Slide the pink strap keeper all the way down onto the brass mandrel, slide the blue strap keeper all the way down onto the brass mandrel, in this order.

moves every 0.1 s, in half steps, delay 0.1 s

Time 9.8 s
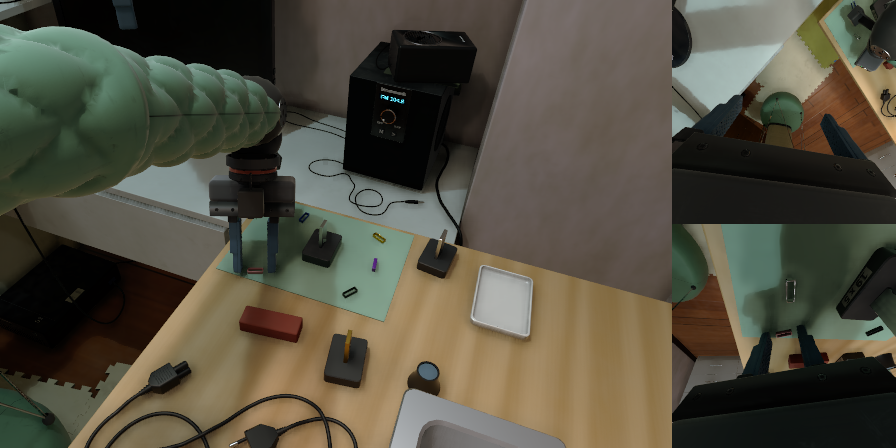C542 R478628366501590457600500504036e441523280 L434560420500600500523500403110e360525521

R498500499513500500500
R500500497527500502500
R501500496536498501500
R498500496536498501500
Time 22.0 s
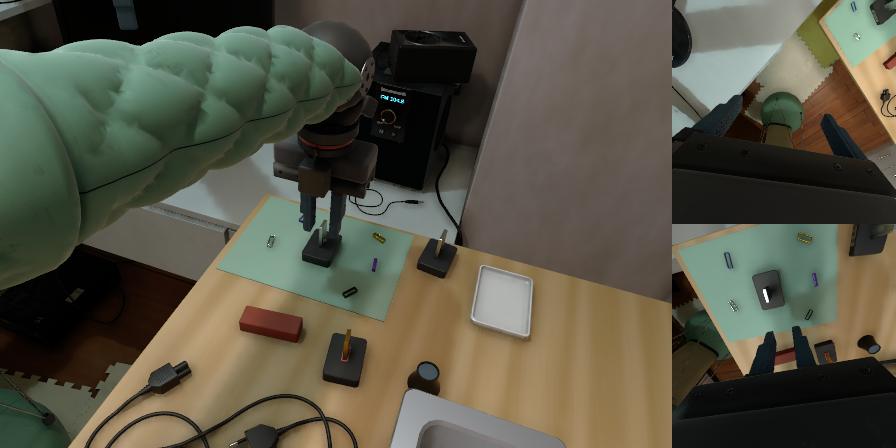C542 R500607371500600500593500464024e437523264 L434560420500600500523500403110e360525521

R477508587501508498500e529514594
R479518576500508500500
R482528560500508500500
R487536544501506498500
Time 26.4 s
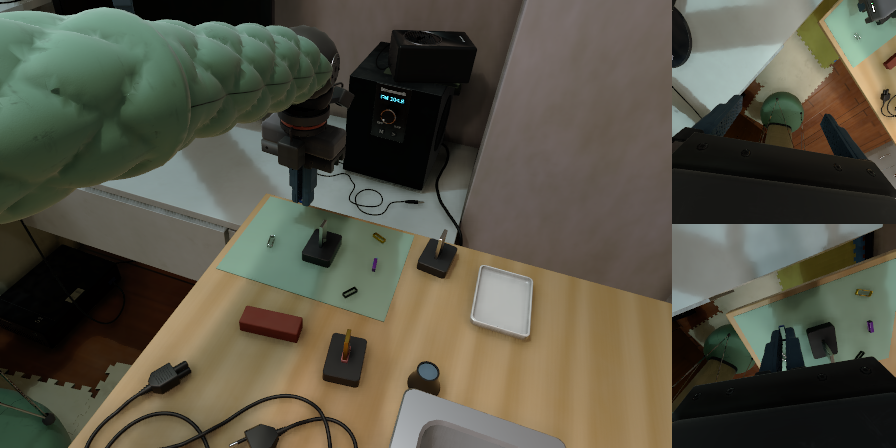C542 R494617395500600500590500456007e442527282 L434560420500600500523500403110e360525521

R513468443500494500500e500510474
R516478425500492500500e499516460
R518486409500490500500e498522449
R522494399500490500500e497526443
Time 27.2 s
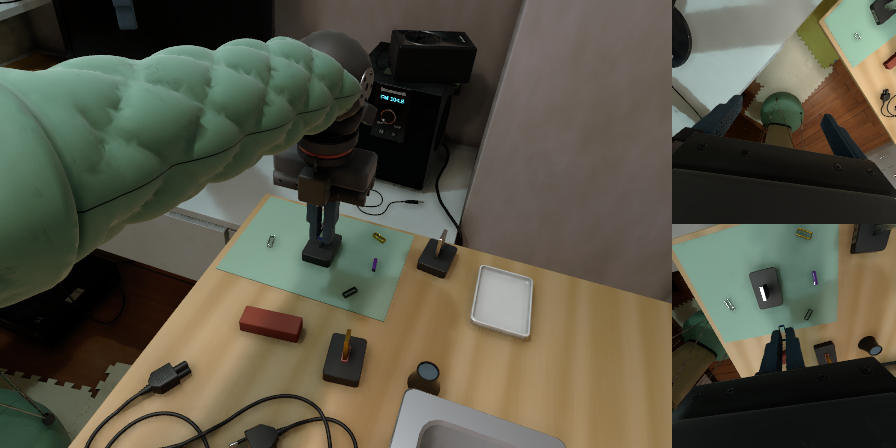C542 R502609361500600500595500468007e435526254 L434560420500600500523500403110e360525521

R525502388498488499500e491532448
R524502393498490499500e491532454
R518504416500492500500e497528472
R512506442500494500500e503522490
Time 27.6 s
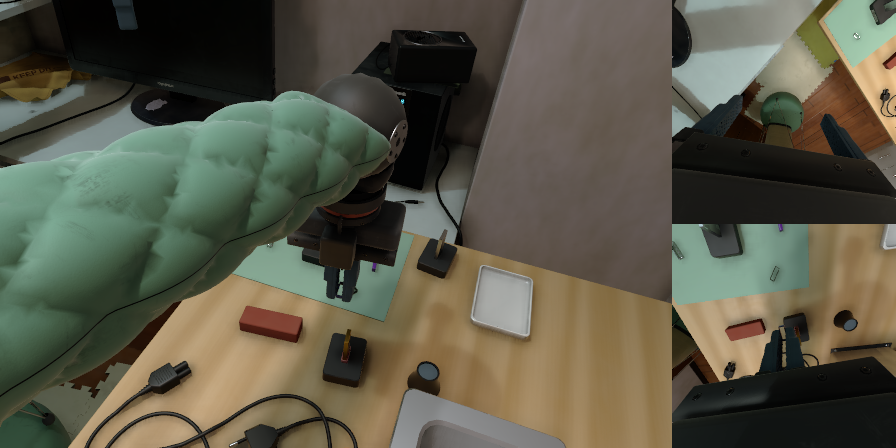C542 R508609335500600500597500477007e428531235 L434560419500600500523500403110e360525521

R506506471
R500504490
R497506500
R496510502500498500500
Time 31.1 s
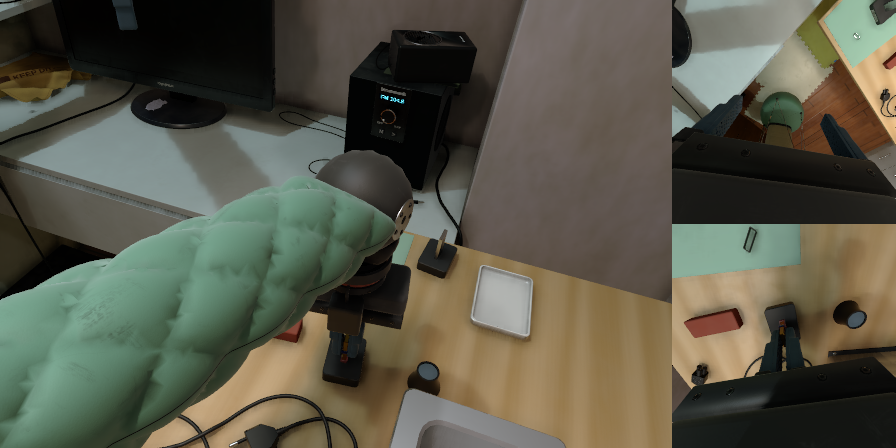C542 R509621330500600500598500479007e429536233 L434560419500600500523500403110e360525521

R497512500
R497512500
R497510500e520508529
R497506500
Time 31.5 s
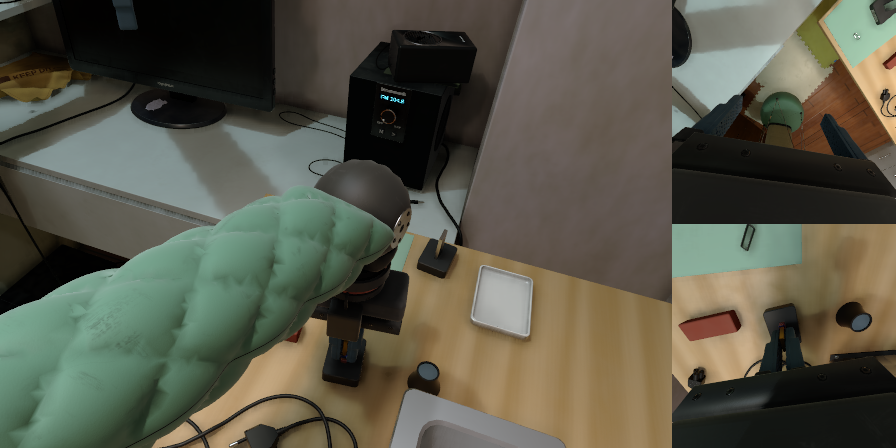C542 R509624330500600500598500479007e429537233 L434560419500600500523500403110e360525521

R499502502
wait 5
R498500499
hold
hold
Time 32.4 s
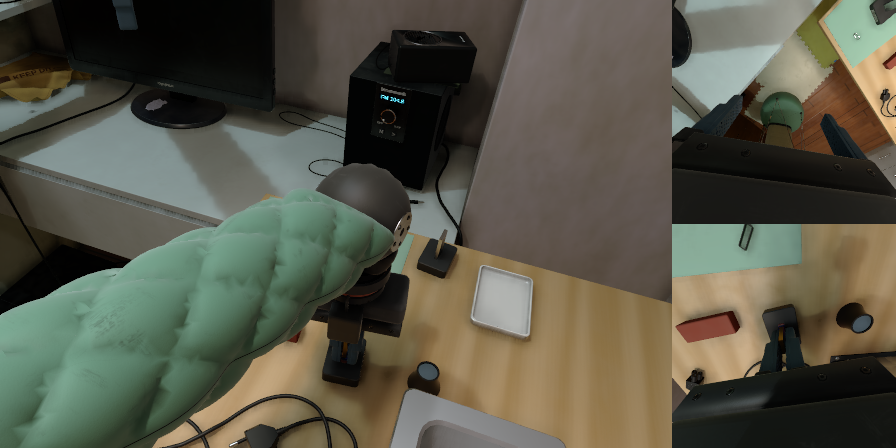C542 R509625330500600500598500479007e429537233 L434560420500600500523500403110e360525521

R497500500500500500529
hold
hold
hold
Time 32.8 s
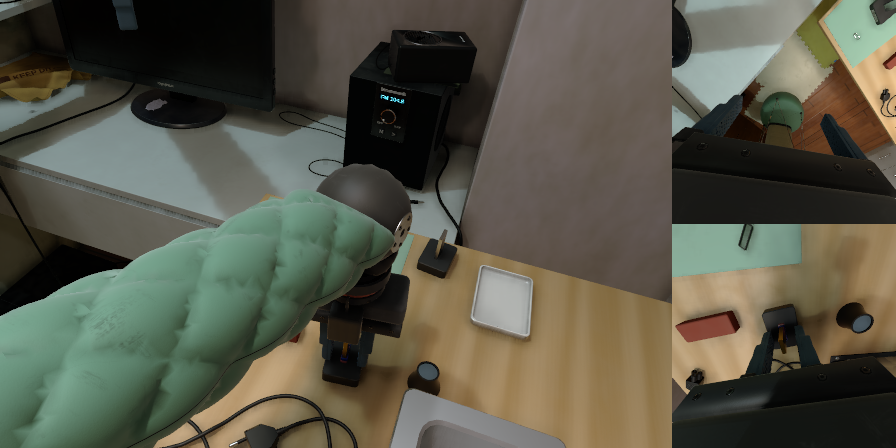C542 R509625330500600500598500479036e429537233 L434560419500600500523500403110e360525521

hold
R497482500
R497460500
R497432500
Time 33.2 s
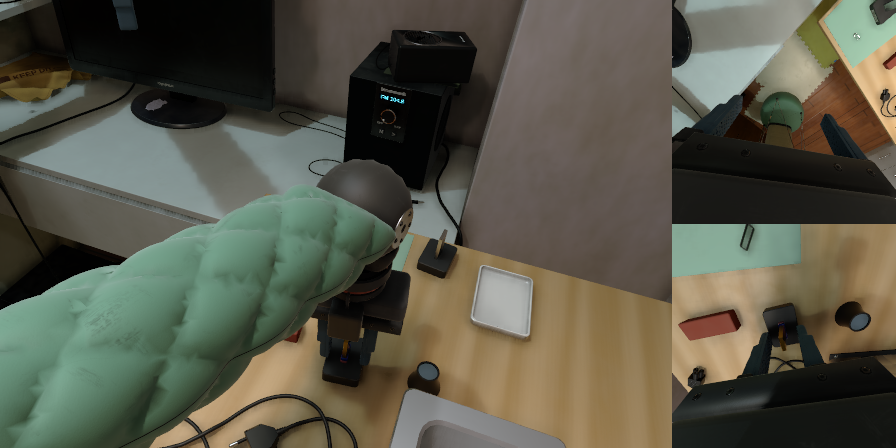C542 R509622330500600500598500479036e429537233 L435560419500600500523500403110e360525521

R497412500
R496404502e504472527
R497412500e504470529
R497430500
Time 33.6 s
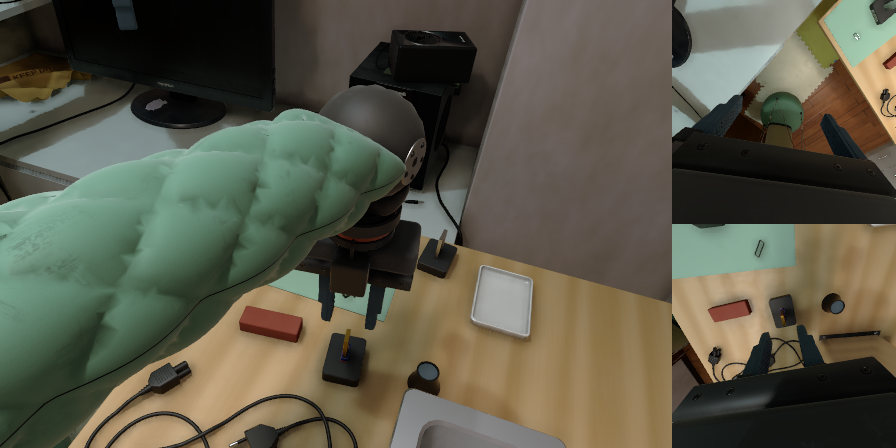C542 R509602330500600500598500479036e425528232 L434559419500600500523500403110e360525521

R499448502
R499472502
hold
hold
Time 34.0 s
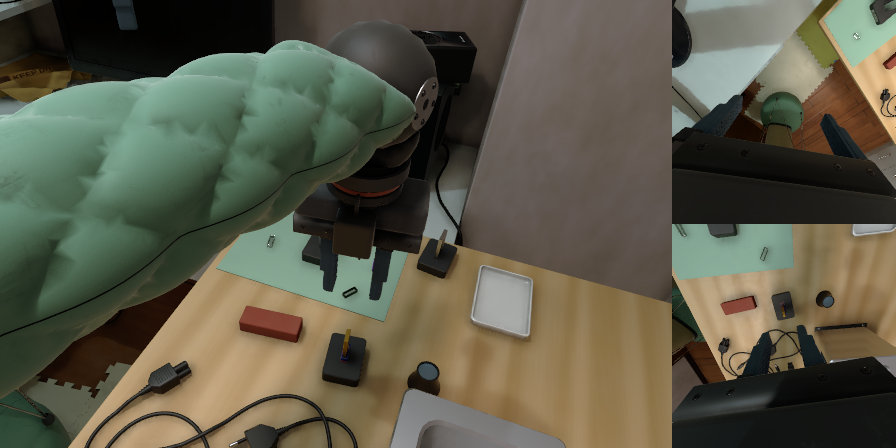C542 R509595330500600500598500479036e424526233 L434560420500600500523500403110e360525521

R496500499
hold
hold
hold
hold
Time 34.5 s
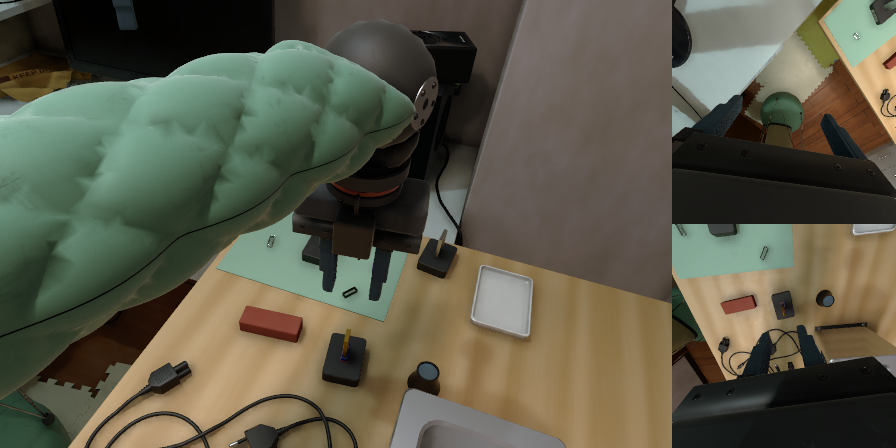C542 R509594330500600500598500479036e424526233 L434560419500600500523500403110e360525521

hold
hold
hold
hold
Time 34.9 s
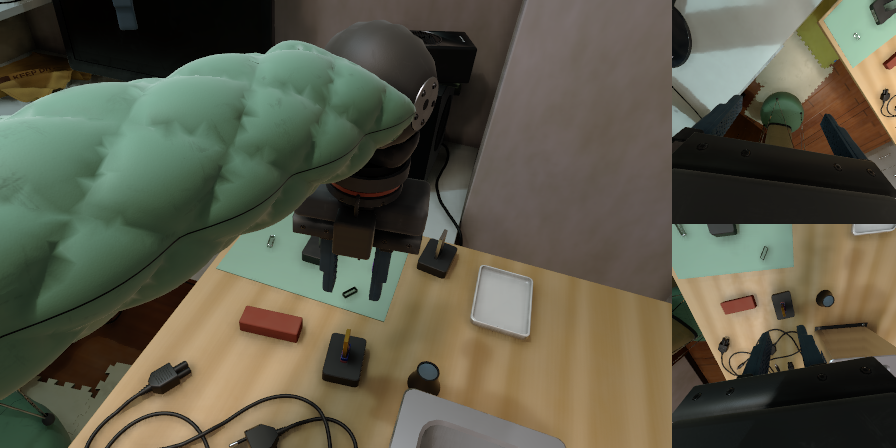C542 R509595330500600500598500479036e424526233 L434560420500600500523500403110e360525521

hold
hold
hold
hold
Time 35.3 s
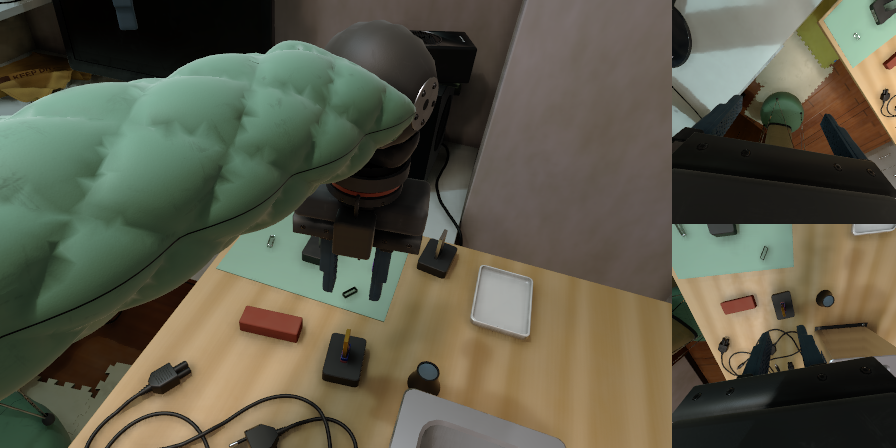C542 R509595330500600500598500479036e424526233 L434560419500600500523500403110e360525521

done
